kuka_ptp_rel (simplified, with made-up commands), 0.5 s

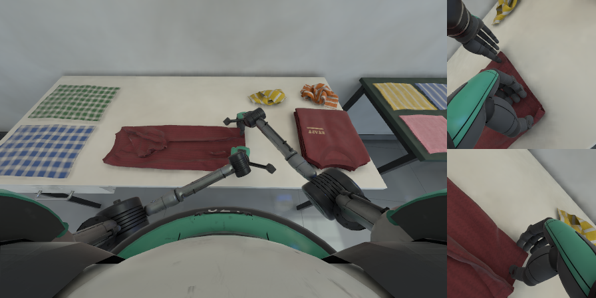R joints 30 11 -36 67 9 -51 26, 570 -88 811, 0 0 -100, 99 14 0, 35, tips 15 22 125, 21 72 125, 4 71 125, -12 72 122, -28 74 109. L joints 18 8 -63 91 -10 -69 55, 374 -85 810, -1 0 -100, -98 21 1, 34, tips 15 -23 124, 21 -72 125, 4 -71 125, -13 -72 122, -28 -74 109. Torso joints 376. Base. Head 0 57. Camera 78 0 1419, 52 0 -85, 0 -100 0

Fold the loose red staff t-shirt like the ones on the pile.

R: PTP_REL {A1 -0.43, A2 -0.58, A3 -0.25, A4 -1.81, A5 -0.77, A6 1.84, A7 0.40}
L: PTP_REL {A1 -0.47, A2 0.13, A3 -0.14, A4 -1.51, A5 -0.55, A6 1.76, A7 0.59}
L: GRIP(34.1)
